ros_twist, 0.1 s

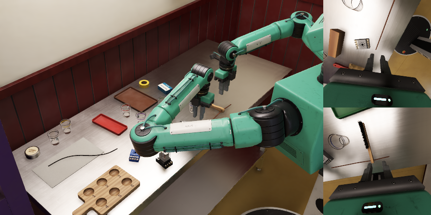R 527 20 105, -1 0 -100, 25 -97 0, 30. L 439 235 102, -1 1 -100, -90 -44 0, 20. Base. Camera -481 1002 1038, 68 -43 -60, -53 -85 0

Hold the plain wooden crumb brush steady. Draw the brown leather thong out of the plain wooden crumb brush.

right_twist: {linear: {x: 0.012, y: 0.037, z: -0.072}, angular: {x: 0.00, y: 0.00, z: 0.00}}
right_gripper: {position: 0.030}
left_twist: {linear: {x: 0.065, y: -0.162, z: -0.059}, angular: {x: 0.07, y: 0.04, z: -0.51}}
left_gripper: {position: 0.020}
cmd_vel: {linear: {x: 0.000, y: 0.000}, angular: {z: 0.00}}
